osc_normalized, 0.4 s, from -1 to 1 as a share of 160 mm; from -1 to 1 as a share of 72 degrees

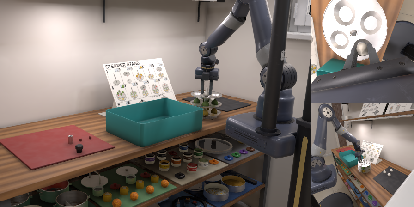R 468 41 144, 12 -13 -98, -75 -66 -1, 29. Base. Camera -952 1121 543, 85 -47 -26, -48 -88 3

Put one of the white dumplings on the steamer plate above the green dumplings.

[0.002, -0.003, -0.036, 0.000, 0.000, 0.000, 0.27, 0.000, 0.000, 0.000]
